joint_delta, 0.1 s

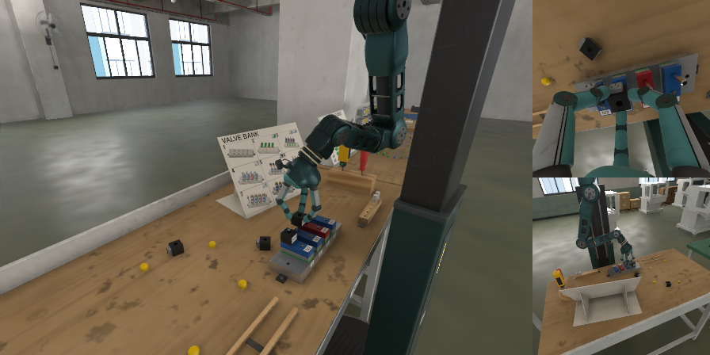R joints -80 -28 134 -18 -69 -152, 147 193 118, 1 2 -100, -59 -80 -3, 31, tips 0 -28 151, 16 9 151, -22 13 151. Torso joints 842. Base. Camera -230 731 493, 63 -68 -38, -73 -68 1

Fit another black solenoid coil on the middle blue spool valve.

R501497491500512504485t500512495i491489494m511491494
